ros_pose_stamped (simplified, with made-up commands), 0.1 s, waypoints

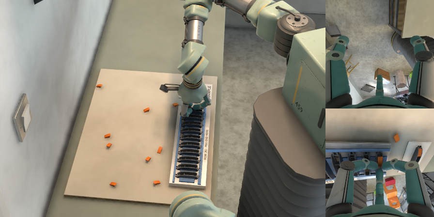R 260 -391 868, -9 -19 -98, -76 -62 19, 10, tips 0 -14 133, 11 8 133, -10 5 132. L 522 292 1106, 0 0 -100, 0 -100 0, 142, tips 0 82 147, 71 -41 147, -71 -41 147. Base. Camera 722 750 2113, -21 -67 -71, -95 31 -1
right_pose: {position: {x: 0.2598, y: -0.3912, z: 0.8681}, orientation: {x: 0.900, y: -0.423, z: 0.000, w: 0.104}}
right_gripper: {position: 0.0095}
right_thumb: {thumb_x: 0.0000, thumb_y: -0.0135, thumb_z: 0.1331}
right_index: {index_x: 0.0115, index_y: 0.0077, index_z: 0.1331}
right_middle: {middle_x: -0.0096, middle_y: 0.0052, middle_z: 0.1316}
left_pose: {position: {x: 0.5222, y: 0.2917, z: 1.1057}, orientation: {x: -1.000, y: 0.000, z: 0.001, w: 0.000}}
left_gripper: {position: 0.1421}
left_thumb: {thumb_x: 0.0000, thumb_y: 0.0820, thumb_z: 0.1466}
left_index: {index_x: 0.0711, index_y: -0.0410, index_z: 0.1465}
left_middle: {middle_x: -0.0711, middle_y: -0.0410, middle_z: 0.1465}
base: {forward: 0.0000, left: 0.0000, turn_left: 0.000}

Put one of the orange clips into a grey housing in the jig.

right_pose: {position: {x: 0.2602, y: -0.3921, z: 0.8634}, orientation: {x: 0.905, y: -0.425, z: -0.002, w: 0.038}}
right_gripper: {position: 0.0064}
right_thumb: {thumb_x: 0.0000, thumb_y: -0.0116, thumb_z: 0.1320}
right_index: {index_x: 0.0099, index_y: 0.0051, index_z: 0.1317}
right_middle: {middle_x: -0.0102, middle_y: 0.0057, middle_z: 0.1317}
left_pose: {position: {x: 0.5216, y: 0.2912, z: 1.1061}, orientation: {x: -1.000, y: 0.000, z: 0.001, w: -0.001}}
base: {forward: 0.0005, left: 0.0001, turn_left: 0.001}
